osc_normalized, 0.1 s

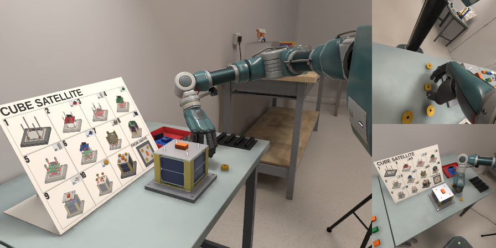R 454 -241 41, 1 0 -100, -71 71 0, 30, tips 15 24 124, 23 70 126, 6 69 126, -10 40 66, -21 39 59. Base. Camera 269 620 420, 26 -91 -31, -96 -27 -1

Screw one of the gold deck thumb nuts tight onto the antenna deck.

[0.000, -0.001, -0.040, 0.000, 0.000, 0.000, 0.53, 0.000, 0.015, 0.000, 0.000, -0.022, 0.000, 0.000, -0.019, 0.000, 0.000, 0.000, 0.000, 0.000, 0.000, 0.000, 0.000, 0.000, 0.000]
